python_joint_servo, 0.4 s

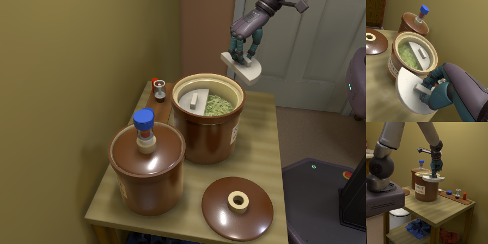R joints 43 18 51 121 26 20 -62, 461 103 236, 0 0 -100, 73 68 -1, 10, tips 15 31 124, 23 55 126, 6 56 125, -10 43 56, -22 42 51. Torso joints 627. Base. Camera 370 867 670, 25 -69 -68, -94 -34 0
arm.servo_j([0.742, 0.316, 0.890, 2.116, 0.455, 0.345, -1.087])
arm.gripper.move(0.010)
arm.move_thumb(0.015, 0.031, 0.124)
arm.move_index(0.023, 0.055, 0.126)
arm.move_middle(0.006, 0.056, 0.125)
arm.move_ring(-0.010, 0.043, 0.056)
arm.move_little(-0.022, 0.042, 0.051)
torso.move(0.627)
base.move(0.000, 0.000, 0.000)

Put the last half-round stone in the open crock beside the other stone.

arm.servo_j([0.070, 0.178, 0.420, 2.076, -0.002, 0.280, -0.122])
arm.gripper.move(0.000)
arm.move_thumb(0.018, 0.054, 0.116)
arm.move_index(0.021, 0.043, 0.120)
arm.move_middle(0.006, 0.047, 0.121)
arm.move_little(-0.021, 0.041, 0.051)
